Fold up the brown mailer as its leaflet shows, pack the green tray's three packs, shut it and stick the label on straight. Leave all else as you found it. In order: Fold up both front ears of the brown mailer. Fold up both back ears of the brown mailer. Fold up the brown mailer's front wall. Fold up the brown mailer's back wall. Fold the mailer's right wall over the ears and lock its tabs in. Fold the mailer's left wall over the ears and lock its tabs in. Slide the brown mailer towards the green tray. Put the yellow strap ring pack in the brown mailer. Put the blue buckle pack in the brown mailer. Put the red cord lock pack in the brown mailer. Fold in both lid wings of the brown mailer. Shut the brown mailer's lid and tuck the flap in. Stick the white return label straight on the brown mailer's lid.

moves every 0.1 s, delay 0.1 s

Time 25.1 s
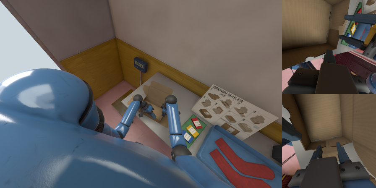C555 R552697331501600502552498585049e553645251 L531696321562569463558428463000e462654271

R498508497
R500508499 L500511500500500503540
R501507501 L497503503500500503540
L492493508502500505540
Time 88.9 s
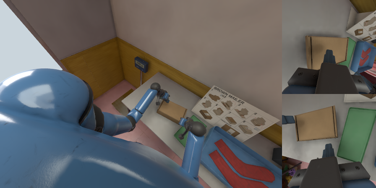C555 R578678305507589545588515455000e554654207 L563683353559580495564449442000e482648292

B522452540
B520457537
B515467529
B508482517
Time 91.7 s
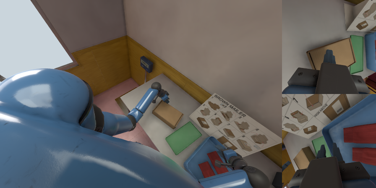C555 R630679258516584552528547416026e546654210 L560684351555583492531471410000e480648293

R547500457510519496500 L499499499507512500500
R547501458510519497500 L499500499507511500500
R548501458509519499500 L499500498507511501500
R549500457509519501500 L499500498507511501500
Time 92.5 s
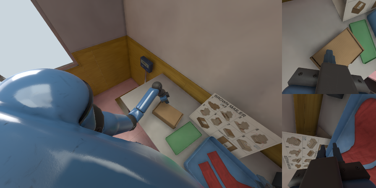C555 R671680221546569556482569430026e567653208 L559683350551585490498490401000e481647293

R547500457507519505500 L499500498505508500500
R547501457507519505500 L499500499504507501500
R546501459507518505500 L499500500503505501500
R544503463506516505500 L500499500502503500500
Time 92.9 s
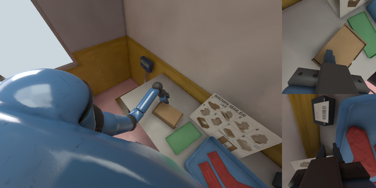C555 R692681202556567549459574447026e584648200 L559684349549586491484498401000e481647293

R537510478504512504500
R529517492502507502500 L500500500
R518516502501503501500
R510511505
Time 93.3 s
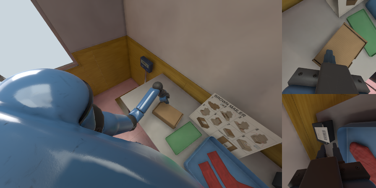C555 R708685192560567544446574461026e598640194 L559683349549587491482500402000e481647293

R504506504
hold
hold
hold
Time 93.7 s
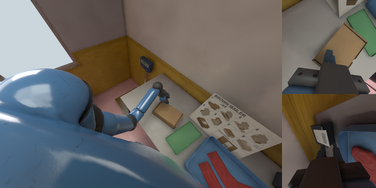C555 R710688192560567544446574461026e601638194 L559684349549587491482500402000e481647293

hold
R501500501
hold
hold
hold
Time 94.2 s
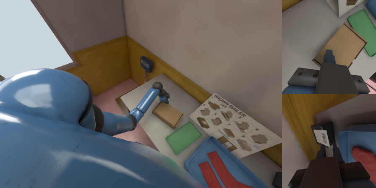C555 R711688193560567544446574461026e601638194 L559683349549587491482500402000e481647293

R510505503
R520511506500499500500
R521513508
R516512508
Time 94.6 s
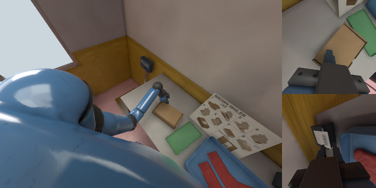C555 R715691194560567544446574461026e606635193 L559683349549587491482500402000e482647293

R513507509
R510501508500500500496
R507496505
R504495503
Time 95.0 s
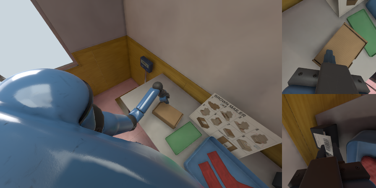C555 R721694198560567544446574461026e614628193 L559684349549587491482500402000e481647293

hold
R503498502500500499500
hold
R503500502500500499477
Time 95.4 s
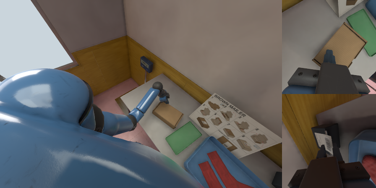C555 R722693199559567544446574460023e615627194 L559683349549587491482500402000e482647293

hold
R499499499
hold
hold
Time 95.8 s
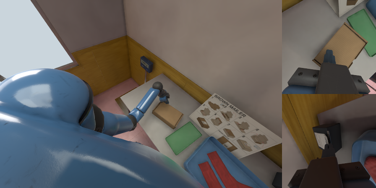C555 R723692199560566545447575460001e615627193 L559684349549587491482500402000e481647293

hold
hold
R499499498
R499494498
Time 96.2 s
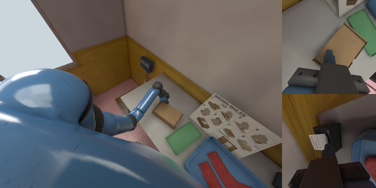C555 R723692199560566545447575461002e615627193 L559684349549587491482500402000e481647293

R500486499498501502500
R501477500
R504469501
R503469502
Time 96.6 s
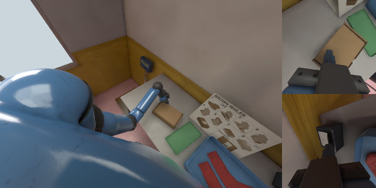C555 R723686199560568543446574460000e613629195 L559683349549587491482500402000e481647293

R503473502
R502480502
R501488501
hold
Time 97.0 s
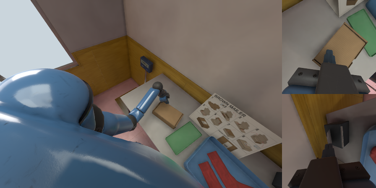C555 R724674200559568543445573460000e613630195 L559683349549587491482500402000e481647293

R500500500
hold
R499498500
R494493497
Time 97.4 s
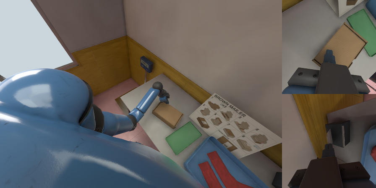C555 R724674200559568543445573460000e612630195 L559683349549587491482500402000e481647293

R486488496501499499500
R473488504
R460491516501499500500
R451495526500498500500
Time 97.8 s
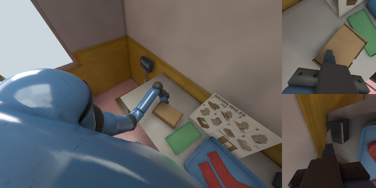C555 R718670200560567544446574460000e606635196 L559683349549587491482500402000e481647293

R447497532
R446499535501498500500
R446499535501497500500
R447499536
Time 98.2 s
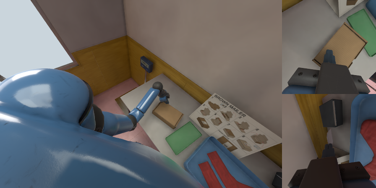C555 R696668212559567545447574459000e586647203 L559684349549587491482500402000e481647293

R449499539501498500500
R451499541501497500500
R452500543
R454500545500498501500
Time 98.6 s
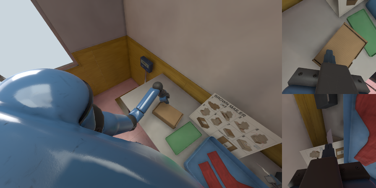C555 R673667229557567548449575458000e564653210 L559683349549587491482500402000e481647293

R456500547499497503500
R458500548498497506500
R458500548497497507500
R458500548497497503500
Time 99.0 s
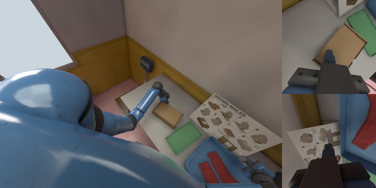C555 R654667249553570548447571455000e549654211 L559683349549587491482500402000e481647293

R458500548498498500500
R457500548502498497500
R456500547505497494500
R456500545505497494500
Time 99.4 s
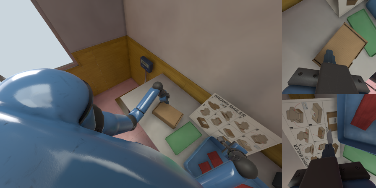C555 R635667270551572547447570451000e540653204 L559684349549587491482500402000e481647293

R455500545505497496500
R454500544
R452500543501498500500
R451500543501497500500
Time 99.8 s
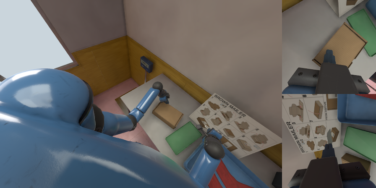C555 R615667289554565553454576454000e541652194 L559683349549587491482500402000e481647293

R450501542501497500500
R449501540
R449500539500497500500
R449500539
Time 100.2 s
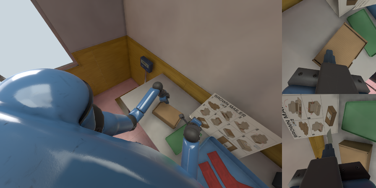C555 R593667307553564555456576453000e551653199 L559683349549587491482500402000e481647293

R450501538500497501500
R453504535
R459508530500498500500
R473516520
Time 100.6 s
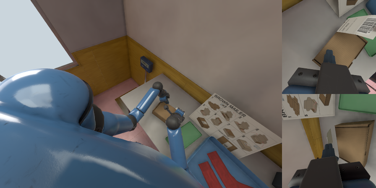C555 R572668323551564557457576452000e552654214 L559684349549587491482500402000e481647293

R485523508
R490525496
R489525488
R489524486
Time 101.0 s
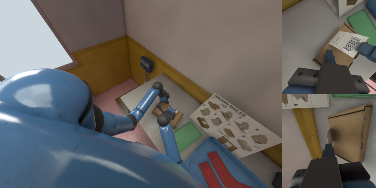C555 R563677328551564557458577451000e551654217 L559684349549587491482500402000e481647293

R490523489
R493522493
R496518496
R498514497
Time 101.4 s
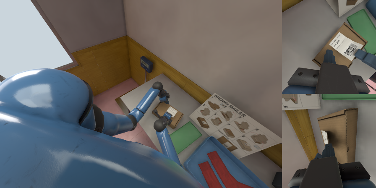C555 R559687323551564558458577451000e552654213 L559683349549587491482500402000e481647293

R499511498
R499506498
hold
hold
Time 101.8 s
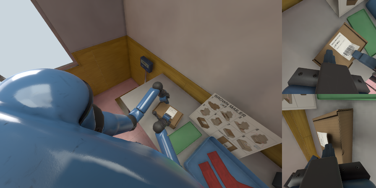C555 R558692322550564558458577452000e552654212 L559684349549587491482500402000e481647293

R500500500
L501500499500501500500
R499499499 L508503492500505500500
R498497499 L516506484500510500500
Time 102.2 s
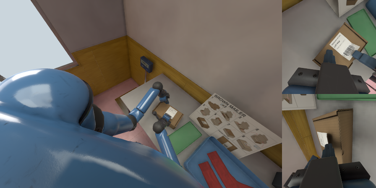C555 R558692322550564558458577451000e553654212 L559684349549587491481500402000e481647293

R497497498 L526510475500515500500
R497499497 L530515471500517500500
L521521479500512500500
L509524490500506500500
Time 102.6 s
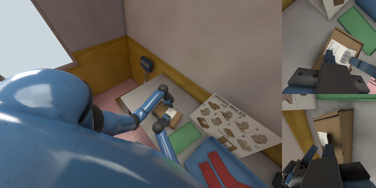C555 R557691321550564558458577451000e553654212 L569688339546587481462500408000e487646294

R499499500 L502518497
R499499500500500500510 L500511500
R499499500500500500509
hold
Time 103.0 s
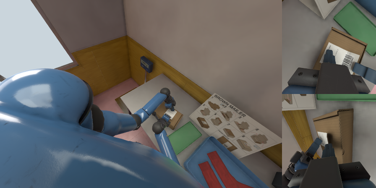C555 R557691321550564558458577452000e553654212 L572695337545586478456500410000e489645294

hold
hold
hold
R500500501
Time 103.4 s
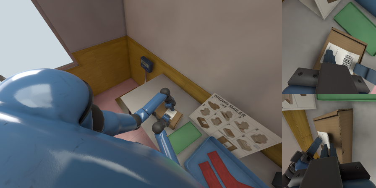C555 R557691321550564558458577452009e553654212 L572695337545586478457500410000e489645295

R498500497
R495500493
R493499488
R494498485 L499506500
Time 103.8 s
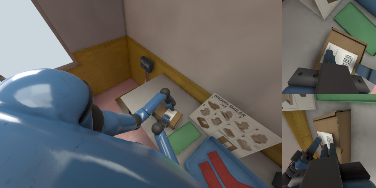C555 R556691319550564558458577452009e554654211 L572695337545586478457500410000e489645294

R504496481 L498500499
R515492478500500500540 L496495496
R520486475500500500540 L489493488
R521481474500500500540 L483494480
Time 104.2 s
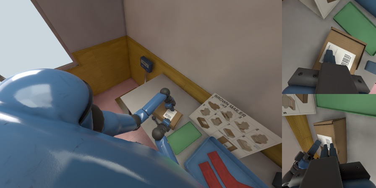C555 R557689310550564558458577451009e556653202 L571694336545587478457500410000e487646293

R519480477500500500540 L485501482
R514483483500500500539 L491507490
R510488491 L496510496
R507493496 L499509500
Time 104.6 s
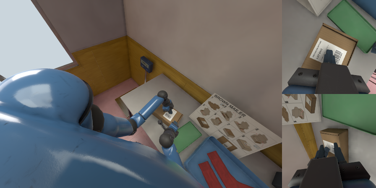C555 R565681301550565558458576451040e559652192 L566694330545587479457500410000e482649288

R504497498 L500500500
L498495498
L491493489
L484495481
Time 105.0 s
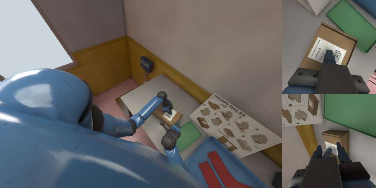C555 R566679299550565558458576451050e559651189 L565694329545587478457500410000e481649286

L485501483
L491507489
L497510496
L500508500
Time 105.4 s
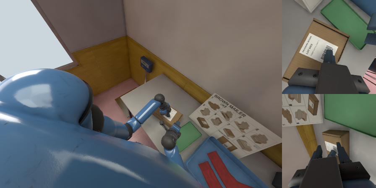C555 R567679300550565558458576451050e559651190 L560695322545587479457500410000e475652281

L500495501
L498482502500500500540
L489466509500500500540
L479459515500500500540
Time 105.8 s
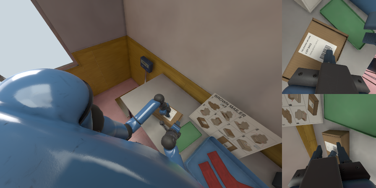C555 R566679300550565558458576451050e559651189 L559692322545587478457500410000e474652280

L475464517500500500540
L476473515500500500540
L483482511500501500536
L490489508
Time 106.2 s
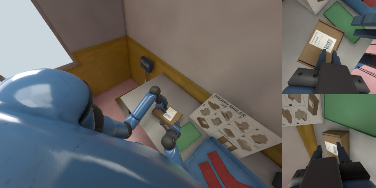C555 R566679300550565558458576451050e559651190 L549677329545587479457500410029e474651283

L496495504
L499498501
hold
hold
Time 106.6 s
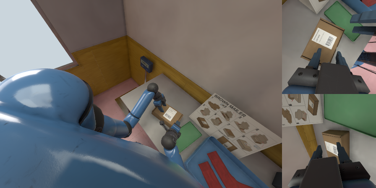C555 R566679300550565558458576451050e559651189 L546674331545587478456500410050e474651284

hold
hold
hold
hold
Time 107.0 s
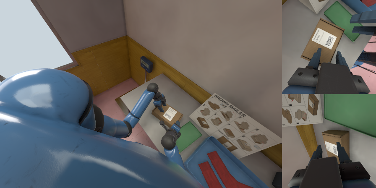C555 R566679300550565558458576451050e559651190 L546674331545587478456500410050e474651284

hold
hold
hold
hold
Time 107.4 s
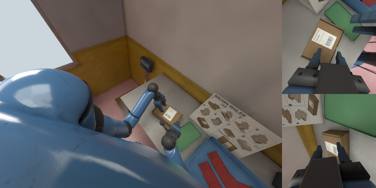C555 R566679300550565558458576451050e559651190 L546674331545587478456500410050e474651284

done
